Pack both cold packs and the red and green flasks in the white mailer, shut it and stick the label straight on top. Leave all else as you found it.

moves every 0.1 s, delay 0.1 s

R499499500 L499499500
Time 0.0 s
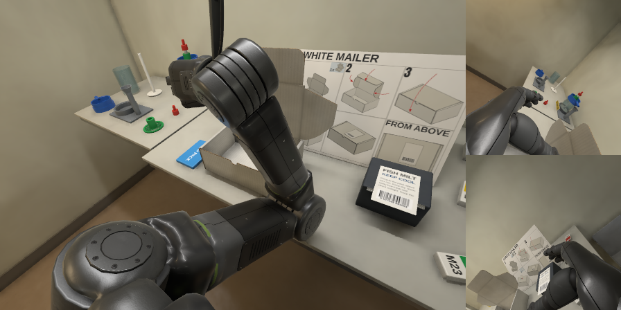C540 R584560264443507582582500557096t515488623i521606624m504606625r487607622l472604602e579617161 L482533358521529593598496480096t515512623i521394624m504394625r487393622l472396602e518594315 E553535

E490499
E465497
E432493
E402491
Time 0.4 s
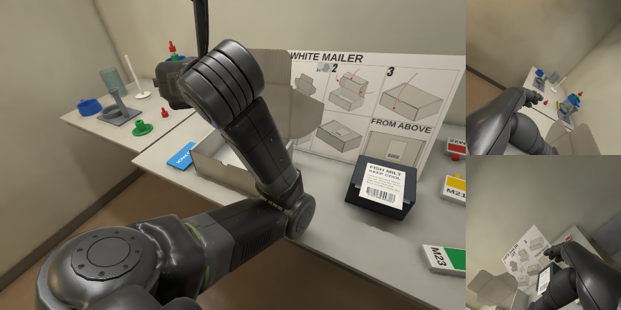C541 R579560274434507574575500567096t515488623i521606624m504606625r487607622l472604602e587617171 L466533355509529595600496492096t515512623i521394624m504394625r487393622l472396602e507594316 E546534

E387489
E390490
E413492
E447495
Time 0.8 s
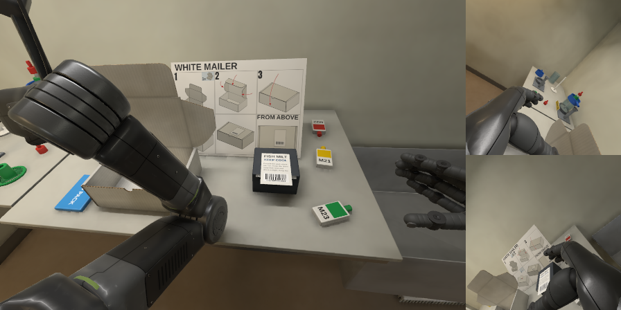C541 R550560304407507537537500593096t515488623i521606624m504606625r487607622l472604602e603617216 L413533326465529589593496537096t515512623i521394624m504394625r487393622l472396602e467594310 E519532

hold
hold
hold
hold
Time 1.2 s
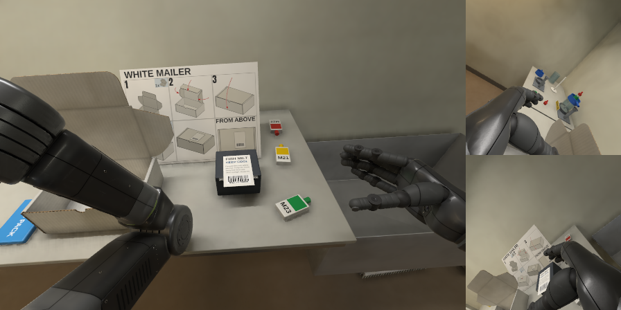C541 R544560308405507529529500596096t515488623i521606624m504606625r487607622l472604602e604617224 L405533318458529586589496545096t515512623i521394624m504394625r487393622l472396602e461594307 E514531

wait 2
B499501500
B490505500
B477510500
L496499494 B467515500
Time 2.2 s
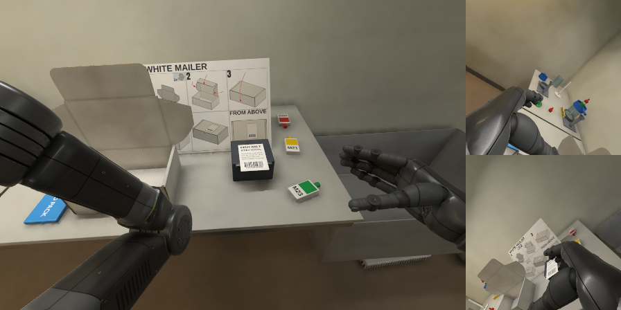C540 R544559309405507529529500596096t515488623i521606624m504606625r487607622l472604602e605617227 L405533318458529586589496545096t515512623i521394624m504394625r487393622l472396602e462594309 E514531

B498514502
B494526503
B490536505
B486545507
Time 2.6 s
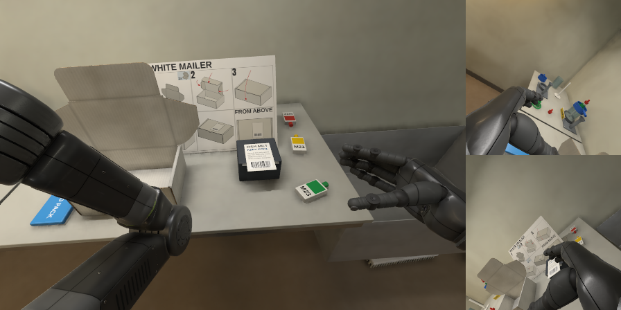C541 R543560308404507529529500596096t515488623i521606624m504606625r487607622l472604602e602617224 L404533317458529586589497545096t515512623i521394624m504394625r487393622l472396602e459594306 E514531

B484551507
B483558507
B483561508
B482563509
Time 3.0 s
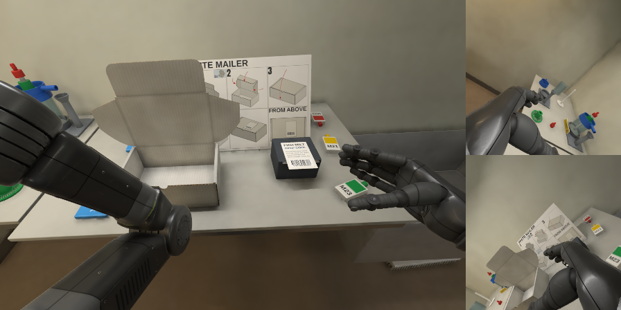C541 R543560308405507529529500596096t515488623i521606624m504606625r487607622l472604602e603617225 L405533318458529586589496545096t515512623i521394624m504394625r487393622l472396602e460594307 E514531

B481563509
B481562509
B483559508
B485553508
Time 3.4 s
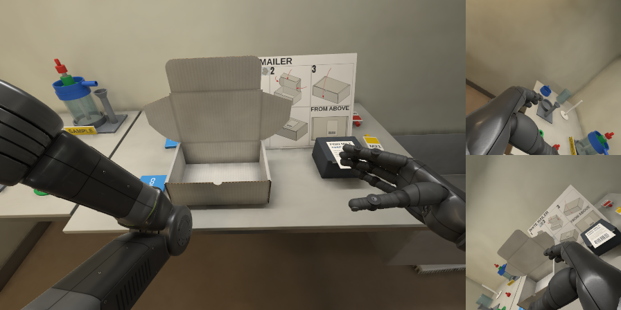C541 R544560308405507529529500596096t515488623i521606624m504606625r487607622l472604602e605617225 L405533318458529586589496545096t515512623i521394624m504394625r487393622l472396602e461594307 E514531

B486547507
B489539505
R502499498 B492530504
B494520503
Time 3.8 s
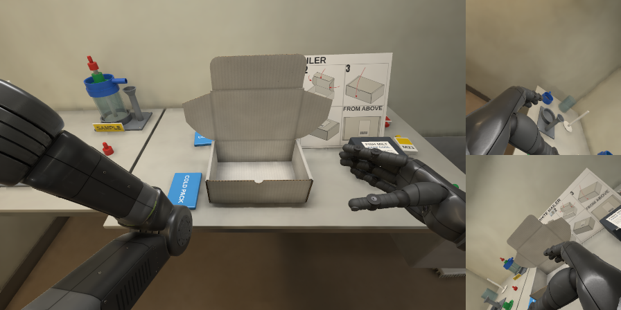C541 R544560308405507529529500596096t515488623i521606624m504606625r487607622l472604602e607617224 L405534318458529586589496545096t515512623i521394624m504394625r487393622l472396602e464594307 E514531

B497509501
hold
hold
hold
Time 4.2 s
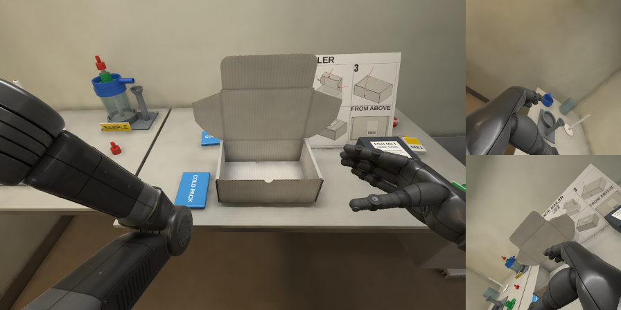C541 R544560308405507529529500596096t515488623i521606624m504606625r487607622l472604602e604617224 L405533318458529586589496545096t515512623i521394624m504394625r487393622l472396602e460594307 E514531

hold
hold
Lm500503500
Li498500500m500520498r500513502l500503502
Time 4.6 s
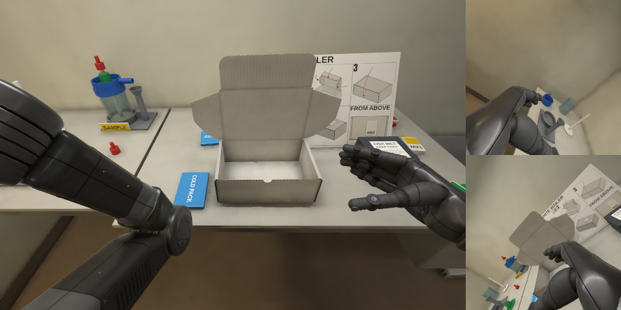C541 R543560308405507529529500596096t515488623i521606624m504606625r487607622l472604602e604617224 L405533318458529586589496545096t515512623i521394624m504394625r487393622l472396602e461594307 E514531

Li496500500m501547483r501546492l502524507
Li495500500m502556459r502561468l506556494
Lm502539454r502550450l507561465
Li498500500m501515467r501520456l504538454
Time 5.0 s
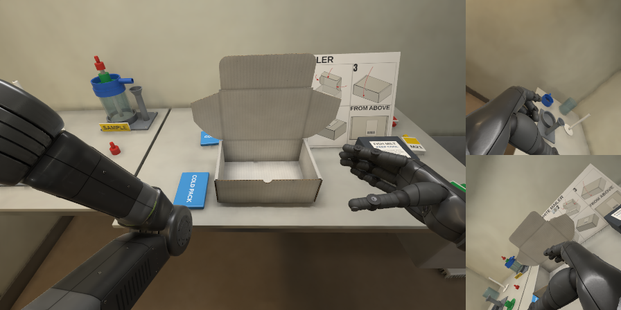C541 R543560308405507529529500596096t515488623i521606624m504606625r487607622l472604602e604617224 L405533318458529586589496545073t515512623i516395624m505454588r489456592l477452596e461594307 E514531

Lr501504475l501510464
Lm500501496l500499488
Ll501500498
R504493500495496511500 L501485507504502507500r500500498l501500498
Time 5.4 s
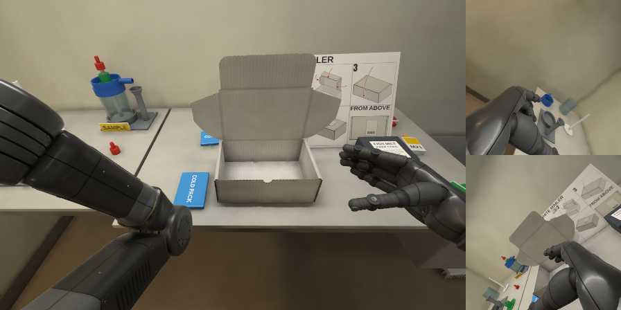C541 R543560308405507529529500596096t515488623i521606624m504606625r487607622l472604602e604617224 L405533318458529586589496545072t515512623i516395624m506456574r490460567l478462562e461594307 E514531

R509485500488491527500 L503465517510505517500r500500499l501500498
R512481501484487536500 L505454524514507524500e463510500
R511480500483486538500 L506453526515508525500l500499499e444511499
R513479501483486539500 L513458531513512524500e451510496
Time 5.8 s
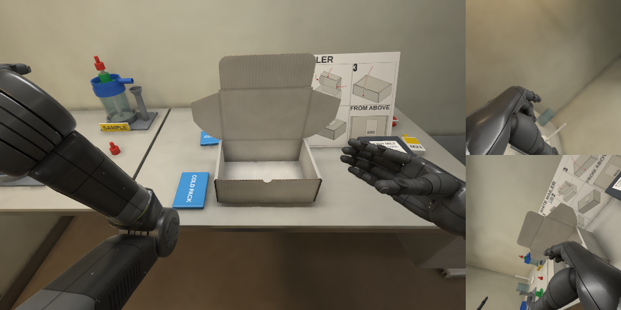C541 R547553308405474517511525596096t515488623i521606624m504606625r487607622l472604602e601619225 L407518326460506591591513539072t515512623i515394624m506457574r490460566l479462561e453596307 E514531

R516479502483486539500 L522464536510516524500e468509494
R524481505484487538500 L531472539507519522500e478510493
R531482508483487539500 L536479543504522521500e478507493
R535483510483488538500 L539489545501523518500e479506493
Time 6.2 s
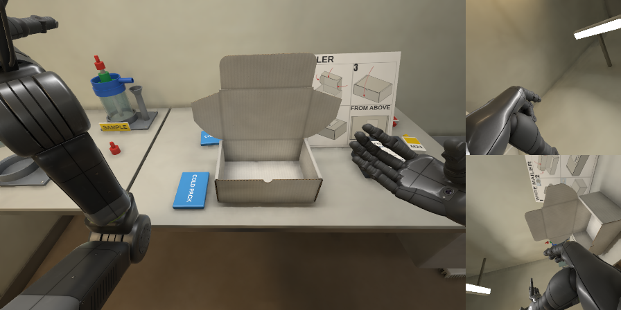C541 R559542311436425514466545583096t515488623i521606624m504606625r487607622l472604602e592624229 L420503344488484598589542517072t515512623i515394624m506457574r490460566l479461560e436600304 E514531

R535483510483488538500 L540500547497524516500e480505493
R537487511483487539500 L539512548493524513500e481505493
R540493513483487539500 L536523547489523510500e482504493
R542498515483487539500 L533531546486522508500
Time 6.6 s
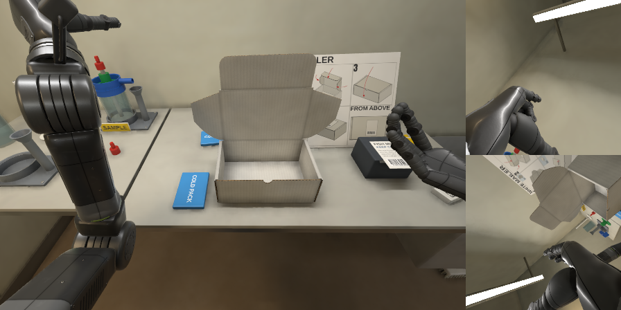C541 R577536317480406528429534562096t515488623i521606624m504606625r487607622l472604602e589625231 L438508365523495597580558484072t515512623i515394624m506457574r490460566l479461560e429601302 E514531

R543498516483486539500 L530536545484521506500
R542501516484486539500 L526542542483519504500
R540505517484486539500 L522546540482517503500
R538510517485486539500 L518550537481515502500e487498498
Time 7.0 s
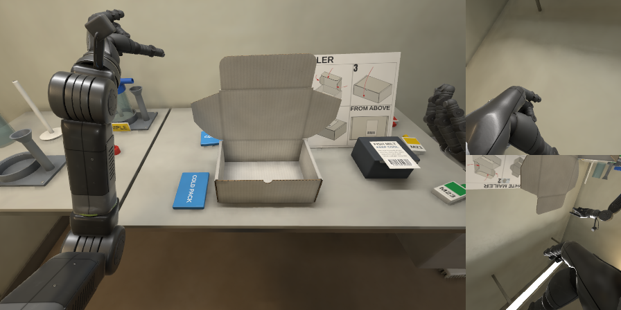C541 R596538325524418552409499540096t515488623i521606624m504606625r487607622l472604602e591624231 L450526383548519585567555450072t515512623i515394624m506457574r490460566l479461560e424602300 E514531

R537513517485486539500 L515553535479513502500e488496499
R534515517485485539500 L513556533478511502500e492496500
R531516516486485539500 L511556531479510501500
R527518516487485539500 L512559529479510502500
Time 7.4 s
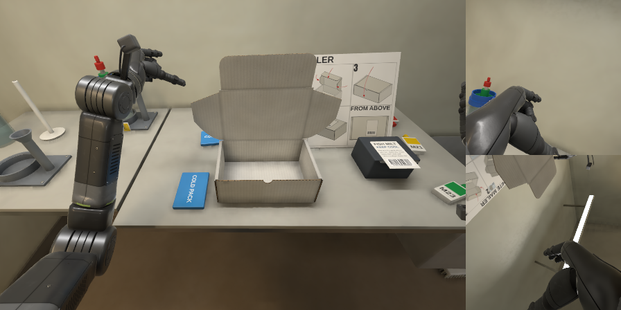C541 R612545334548453574415454526096t515488623i521606624m504606625r487607622l472604602e599620227 L456550397561543567555537425072t515512623i515394624m506457574r490460566l479461560e421600300 E514531

R524520516487484540500 L513559528479510503500
R518519514487484540500 L515559525479511505500
R514518513487484539500 L519558522480511507500
R508517511487485538500 L525555518482513511500
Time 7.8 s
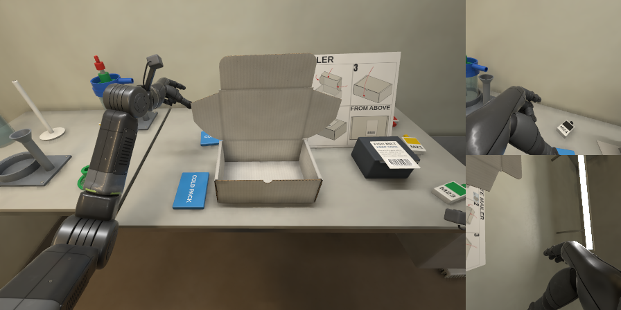C541 R620556341542497590448418522096t515488623i521606624m504606625r487607622l472604602e610612223 L463576407566563540541515410072t515512623i515394624m506457574r490460566l479461560e423596303 E514531

R505517511487485539500 L532553515484516514500
R500515509487485539500 L536544510487519516500
R495512507486485540500 L539536506489520518500
R490510504485486540500 L528521502493515514500
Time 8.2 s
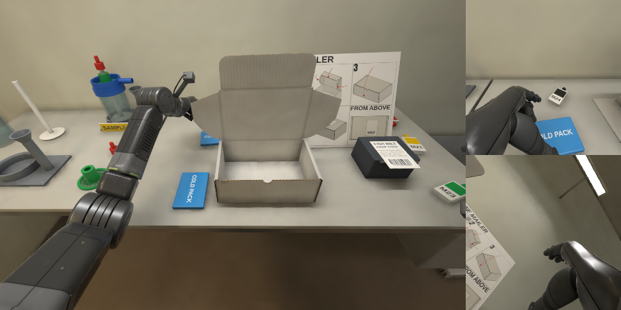C541 R620563345517529594488406532096t515488623i521606624m504606625r487607622l472604602e618603220 L475595411558580513518503402072t515512623i515394624m506457574r490460566l479461560e430590309 E514531

R486508501484487539500 L512508499498507507500
R481504498483488539500 L501500499
R477501495482490539500
R474500491479493538500
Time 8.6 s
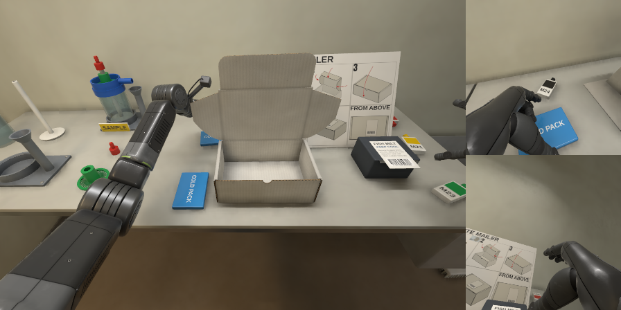C541 R611568345472551582536427558096t515488623i521606624m504606625r487607622l472604602e629583218 L480599411551586504508500400072t515512623i515394624m506457574r490460566l479461560e436583312 E514531

R473499485476497536500
R473497476474503534500e507478497 L499499499
R476497468473511530500e505482497
R485496460476520523500
